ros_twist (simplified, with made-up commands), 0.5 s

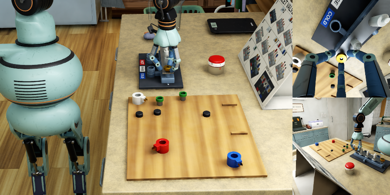R -224 -496 936, 0 -1 -100, 15 -99 1, 34, tips 0 -25 147, 22 12 146, -22 13 146. Base. Camera -1763 -421 1697, 87 0 -50, -1 -100 -2

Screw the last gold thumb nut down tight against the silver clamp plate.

twist: {linear: {x: 0.000, y: 0.000, z: 0.000}, angular: {x: 0.00, y: 0.00, z: -0.08}}
gripper: {position: 0.024}
thumb: {thumb_x: 0.000, thumb_y: 0.017, thumb_z: 0.000}
index: {index_x: -0.009, index_y: -0.004, index_z: 0.000}
middle: {middle_x: 0.005, middle_y: -0.001, middle_z: 0.001}
cmd_vel: {linear: {x: 0.000, y: 0.000}, angular: {z: 0.000}}
